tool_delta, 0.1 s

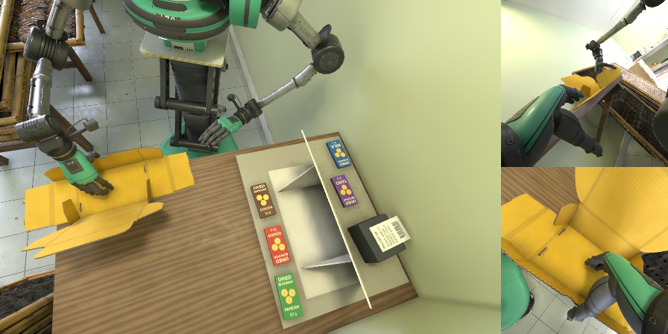R -390 728 288, -2 94 34, 41 32 -85, 96, tips 15 -8 123, 21 105 124, 1 110 124, -12 107 122, -28 104 102. L -62 783 458, -56 61 -56, 44 79 43, 96, tips 15 12 123, 21 -106 124, 4 -106 125, -12 -107 122, -28 -104 102. Base. Camera 1606, 11 91 41, 99 -12 0

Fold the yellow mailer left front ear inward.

R520495513505499493500t501500500i500501499m505502501r500500501l500500500 L499500500t500500500i501499499m500500500r500500500l500500500 B500500500
